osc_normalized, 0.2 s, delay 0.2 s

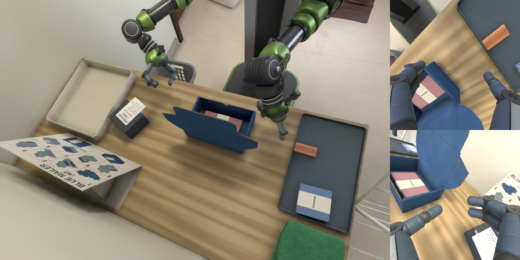R 516 -222 171, 76 58 -31, 64 -55 54, 42, tips 0 -30 129, 12 28 130, -12 29 130. L 497 192 128, -10 2 -99, 66 75 -5, 110, tips 0 64 145, 12 -62 147, -12 -63 146. Base. Camera 856 230 884, -28 -33 -90, -43 88 -19

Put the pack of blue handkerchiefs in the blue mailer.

[0.000, 0.000, 0.000, 0.000, 0.000, 0.000, 0.34, 0.000, 0.000, 0.000, 0.000, 0.000, 0.000, 0.000, 0.000, 0.000, 0.138, 0.245, -0.061, 0.011, -0.027, 0.257, -0.75, 0.000, 0.000, 0.000, 0.000, 0.000, 0.000, 0.000, 0.000, 0.000, 0.000, 0.000, 0.000]
